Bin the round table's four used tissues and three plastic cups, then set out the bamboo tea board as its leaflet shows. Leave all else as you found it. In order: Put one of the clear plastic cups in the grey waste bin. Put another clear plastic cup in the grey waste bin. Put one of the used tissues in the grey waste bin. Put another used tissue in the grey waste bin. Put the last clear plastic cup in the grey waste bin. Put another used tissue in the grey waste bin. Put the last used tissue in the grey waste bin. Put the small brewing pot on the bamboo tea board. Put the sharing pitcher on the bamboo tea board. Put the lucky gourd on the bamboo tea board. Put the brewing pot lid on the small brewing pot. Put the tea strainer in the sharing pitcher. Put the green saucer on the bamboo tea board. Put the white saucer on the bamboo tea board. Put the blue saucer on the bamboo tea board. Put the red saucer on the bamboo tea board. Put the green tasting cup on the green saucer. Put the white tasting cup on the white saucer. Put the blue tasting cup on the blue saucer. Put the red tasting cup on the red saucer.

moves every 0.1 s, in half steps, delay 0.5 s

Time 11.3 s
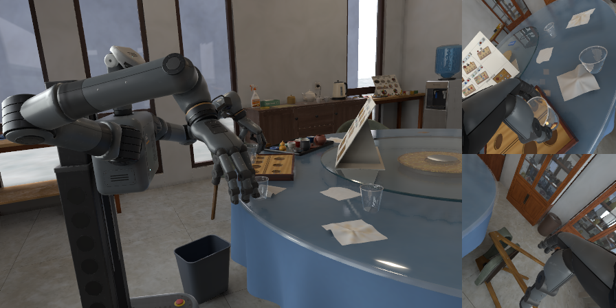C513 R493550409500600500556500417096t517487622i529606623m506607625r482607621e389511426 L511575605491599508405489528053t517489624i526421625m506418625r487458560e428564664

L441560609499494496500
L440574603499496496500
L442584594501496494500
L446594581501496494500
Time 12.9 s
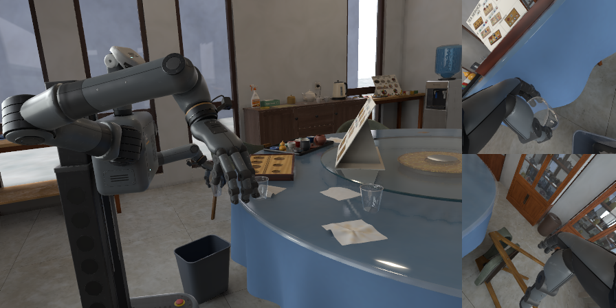C513 R493550409500600500556500417096t517487622i529606623m506607625r482607621e389512426 L465644677507599508402505518053t517489624i526421625m506418625r487458560e362593635

L461618509502480500500
L466608504502478502500
L469596500502476502500
L473580495500476502500
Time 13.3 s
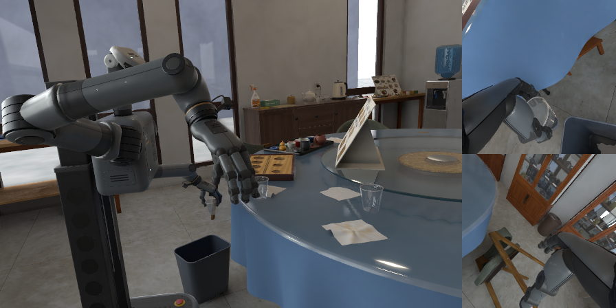C513 R493550409500600500556500417096t517487622i529606623m506607625r482607621e389512426 L456673681509599511401508514053t517489624i526421625m506418625r487458560e364598629

L476566492500476502500
L482550493500478502500
L486538492500482502500
L491522496500488502500
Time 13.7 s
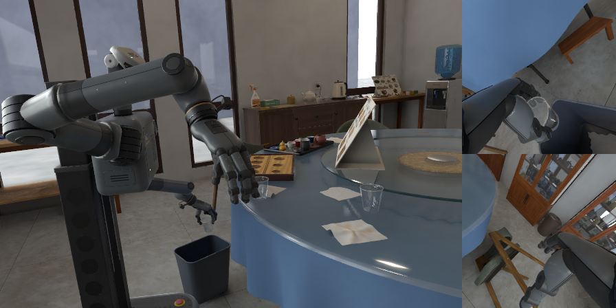C513 R493550409500600500556500417096t517487622i529606623m506607625r482607621e389512426 L448696683508599513400508501053t517489624i526421625m506418625r487458560e369603625

hold
hold
hold
hold
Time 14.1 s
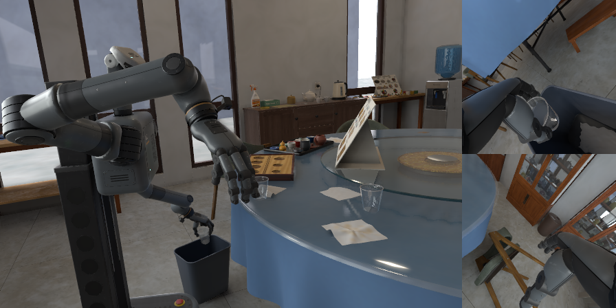C513 R493550409500600500556500417096t517487622i529606623m506607625r482607621e389512426 L442712681504599514402506482053t517489624i526421625m506418625r487458560e376608620

Lt500497500i500502500m500501500
Lt500499500i500501500m500501500
Lt500501500i500499500m500499500
Lt500502500i500498500m500498500
